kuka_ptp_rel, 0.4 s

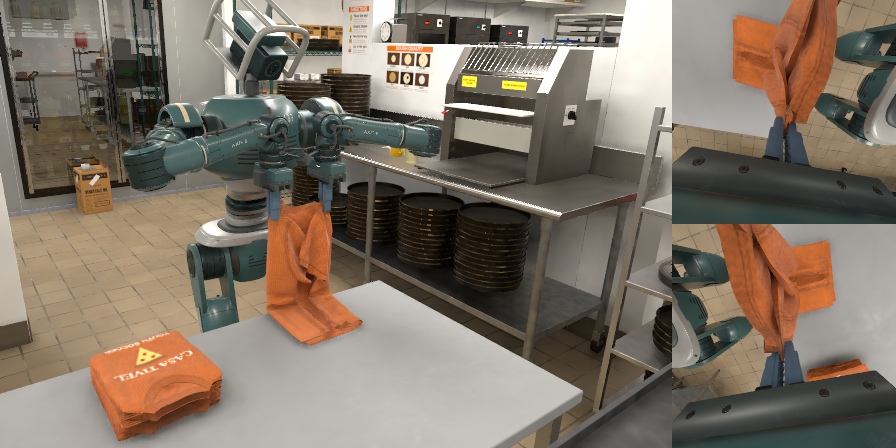R joints 89 30 -78 130 98 -100 10, 292 -73 277, -1 0 -100, 100 2 -1, 4. L joints 88 31 -77 131 98 -100 12, 287 77 276, -2 0 -100, -100 -2 2, 4. Torso joints 458. Base. Camera 1412 -633 675, -79 52 -32, 55 84 2

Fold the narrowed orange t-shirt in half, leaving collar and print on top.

R: PTP_REL {A1 -1.27, A2 -0.36, A3 0.34, A4 1.86, A5 3.39, A6 0.53, A7 2.71}
R: GRIP(1.2)
L: PTP_REL {A1 -1.46, A2 -0.27, A3 0.47, A4 1.99, A5 3.28, A6 0.95, A7 2.79}
L: GRIP(1.6)
